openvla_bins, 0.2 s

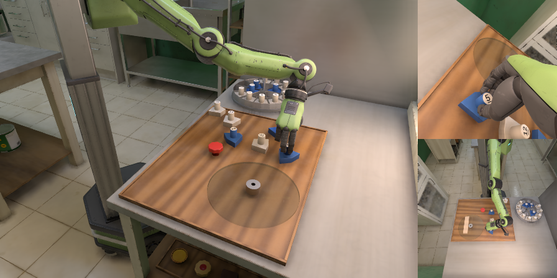R 241 22 887, 1 83 56, -45 50 -74, 18, tips 15 29 124, 24 62 126, 7 63 126, -10 40 66. Base. Camera 568, -1 -83 -56

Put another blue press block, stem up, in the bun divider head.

128 128 128 128 128 128 9 128 128 128 128 128 128 128 128 128 128 128 128 128 128 128
